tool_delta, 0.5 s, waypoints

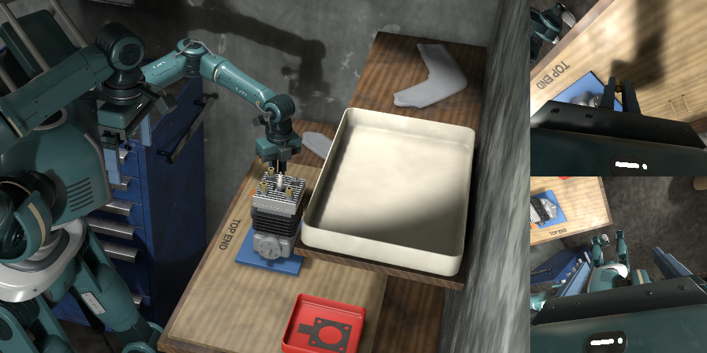R -209 713 1006, 0 100 0, -29 0 -96, 110. L 67 1136 1530, 1 100 -1, 90 0 44, 13. Base. Camera 1240, 2 60 80, 100 -3 0

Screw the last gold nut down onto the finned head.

R500500500 L411482378500501539487 B500500500
